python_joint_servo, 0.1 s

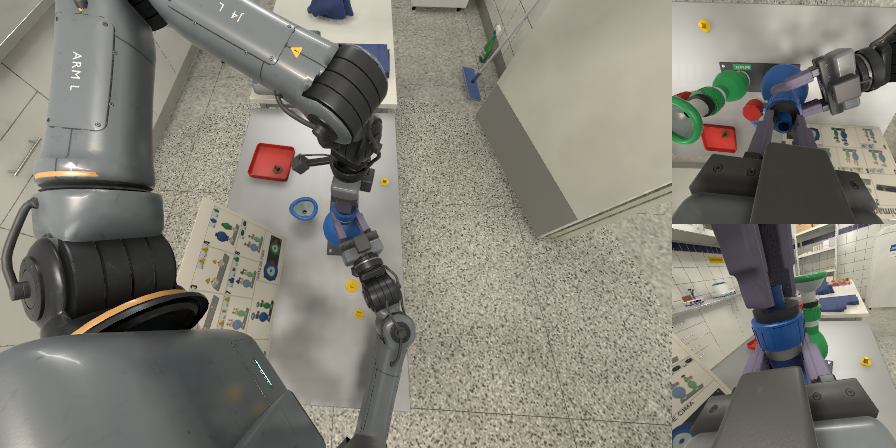R joints -3 -6 -33 101 -39 -13 3, 383 224 953, 33 94 0, 94 -33 0, 47. L joints 126 46 -119 129 -74 17 116, 383 223 1028, 0 0 -100, -80 -60 -1, 30. Torso joints 399. Base. Head 49 67. Camera 198 44 1507, 25 29 -92, 76 -65 0
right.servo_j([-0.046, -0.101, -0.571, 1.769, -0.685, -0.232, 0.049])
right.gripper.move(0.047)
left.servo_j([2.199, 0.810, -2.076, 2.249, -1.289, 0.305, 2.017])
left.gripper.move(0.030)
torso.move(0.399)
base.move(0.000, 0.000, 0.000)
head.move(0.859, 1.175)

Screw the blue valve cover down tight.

right.servo_j([-0.045, -0.101, -0.571, 1.769, -0.685, -0.232, 0.047])
right.gripper.move(0.037)
left.servo_j([2.198, 0.811, -2.074, 2.249, -1.291, 0.304, 2.035])
left.gripper.move(0.000)
head.move(0.857, 1.175)
